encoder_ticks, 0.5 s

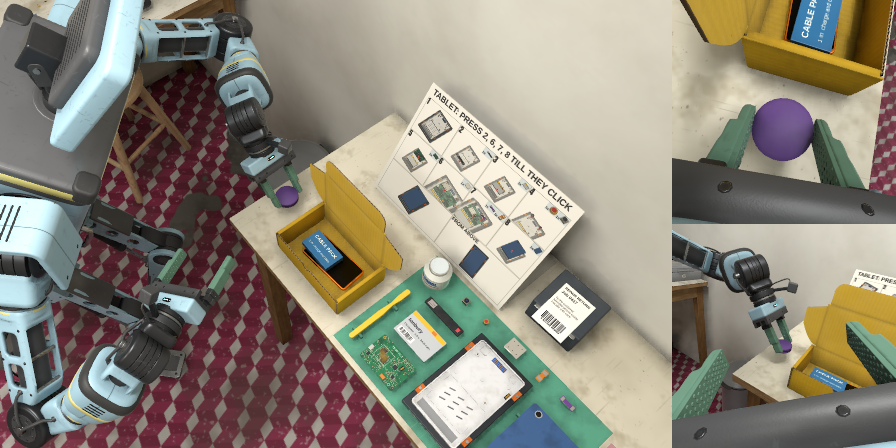R joints 26 40 20 136 -66 64 -62, 382 -211 235, 32 95 -7, 88 -27 39, 110. L joints 91 37 -72 122 -129 72 36, 496 55 63, 42 -41 -81, -70 -72 0, 53. Torso joints 374. Base. Camera 669 -712 1261, -4 50 -86, 100 7 0
2346,2508,2279,3596,1300,2773,1346,110,3084,2471,1234,3433,575,2872,2456,53,374,0,0,2048

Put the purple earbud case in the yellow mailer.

2345,2508,2279,3595,1300,2773,1345,110,3218,2225,1255,3348,563,3103,2702,43,374,0,0,2048
